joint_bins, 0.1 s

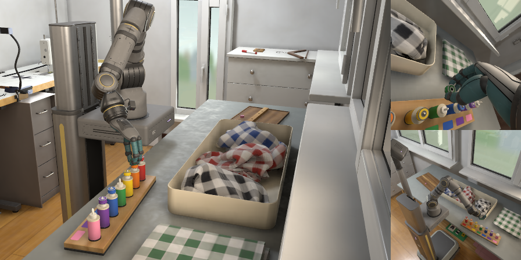R joints 39 28 -39 110 80 40 -98, 273 -420 152, 5 -2 -100, 83 -56 5, 13, tips 13 26 105, 20 53 105, 5 50 105. Torso joints 553. Base. Camera 724 -1328 580, -27 91 -32, 95 30 2

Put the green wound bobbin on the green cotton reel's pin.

133 134 130 126 134 130 122 1 128 128 128 128 128 128 128 128 128 128 128 128 128
